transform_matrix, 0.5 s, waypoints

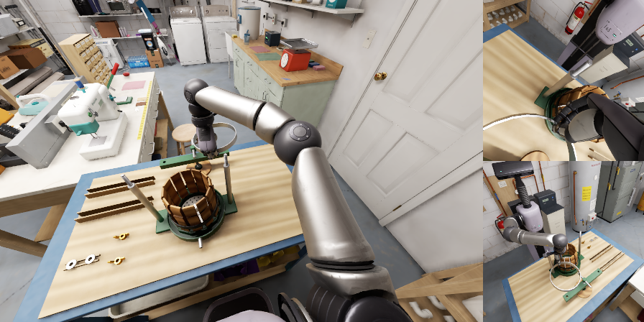R 551 -47 1101, 36 -17 -92, -89 22 -39, 0, tips 12 34 104, 19 42 102, 3 47 105, -8 34 55. Base. Head -16 47. Camera 129 -23 1498, 65 -18 -74, -27 -96 0
matrix: -0.265 -0.893 0.363 0.551 -0.962 0.218 -0.166 -0.047 0.069 -0.393 -0.917 1.101; gripper: 0.000; thumb: 0.012 0.034 0.104; index: 0.019 0.042 0.102; middle: 0.003 0.047 0.105; ring: -0.008 0.034 0.055
base: 0.000 0.000 0.000
head: -0.276 0.824

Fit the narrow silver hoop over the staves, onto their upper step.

matrix: -0.170 -0.909 0.380 0.494 -0.983 0.128 -0.133 0.041 0.072 -0.396 -0.915 1.135; thumb: 0.017 0.058 0.092; index: 0.016 0.031 0.096; middle: 0.005 0.038 0.100
